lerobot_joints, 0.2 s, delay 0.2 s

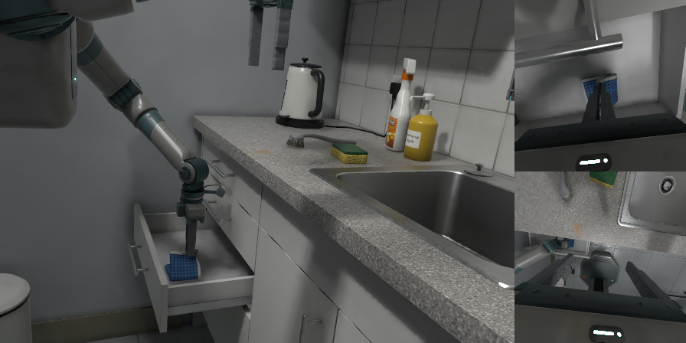R joints 107 8 -83 95 108 -97 89, 517 69 1142, 0 0 -100, 0 -100 0, 128. L joints 41 53 -89 95 53 -57 52, 445 363 550, 0 0 -100, -3 -100 0, 4. Torso joints 707. Camera 137 -838 1168, 38 89 -27, 93 -37 9
{"right_j1.pos": 107.0, "right_j2.pos": 7.8, "right_j3.pos": -83.4, "right_j4.pos": 95.2, "right_j5.pos": 107.7, "right_j6.pos": -97.1, "right_j7.pos": 89.5, "right_grip.pos": 100, "left_j1.pos": 41.3, "left_j2.pos": 53.3, "left_j3.pos": -88.8, "left_j4.pos": 95.3, "left_j5.pos": 53.0, "left_j6.pos": -56.8, "left_j7.pos": 51.6, "left_grip.pos": 3, "t1.pos": 706.7}

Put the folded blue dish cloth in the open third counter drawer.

{"right_j1.pos": 107.0, "right_j2.pos": 7.8, "right_j3.pos": -83.4, "right_j4.pos": 95.2, "right_j5.pos": 107.7, "right_j6.pos": -97.1, "right_j7.pos": 89.5, "right_grip.pos": 100, "left_j1.pos": 38.8, "left_j2.pos": 52.6, "left_j3.pos": -88.9, "left_j4.pos": 86.9, "left_j5.pos": 55.1, "left_j6.pos": -50.5, "left_j7.pos": 45.4, "left_grip.pos": 0, "t1.pos": 706.7}
